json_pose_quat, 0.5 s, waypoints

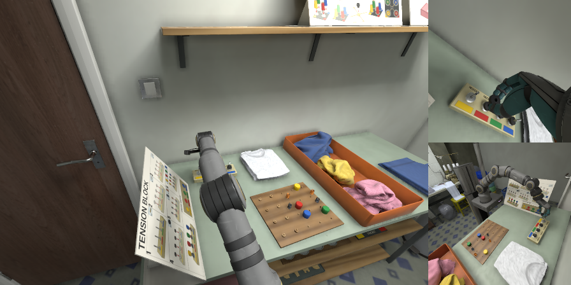R 684 2 925, 0 0 -100, 97 -24 0, 17, tips 13 24 104, 19 53 104, 5 54 105. Base. Camera 26 135 1482, 80 -22 -56, -27 -96 0
{"arm": {"position": [0.684, 0.002, 0.925], "rotation": [0.002, -0.787, -0.618, 0.002], "gripper": 0.017, "thumb": [0.013, 0.024, 0.104], "index": [0.019, 0.053, 0.104], "middle": [0.005, 0.054, 0.105]}, "base": [0.000, 0.000, 0.000]}

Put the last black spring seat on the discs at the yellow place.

{"arm": {"position": [0.702, 0.030, 0.903], "rotation": [-0.002, -0.776, -0.631, 0.000], "gripper": 0.003, "thumb": [0.012, 0.034, 0.101], "index": [0.019, 0.049, 0.104], "middle": [0.005, 0.048, 0.103]}}
